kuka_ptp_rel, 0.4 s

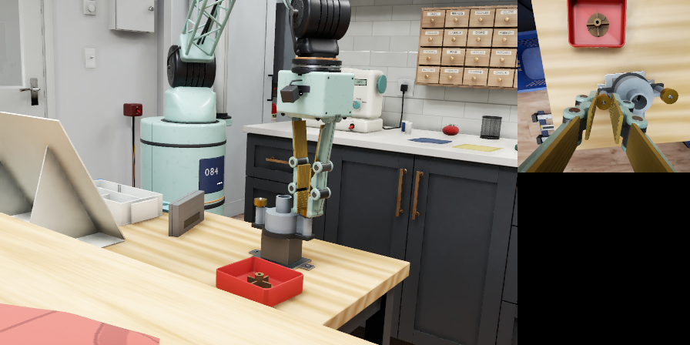R joints 32 50 80 0 49 -109, 803 -492 949, 0 0 -100, -97 22 0, 23. Torso joints 153. Camera 1314 -1351 1196, -58 79 -19, 80 60 4

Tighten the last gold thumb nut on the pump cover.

PTP_REL {A1 0.06, A2 -0.16, A3 0.39, A4 0.25, A5 -0.63, A6 35.45}
GRIP(0.0)
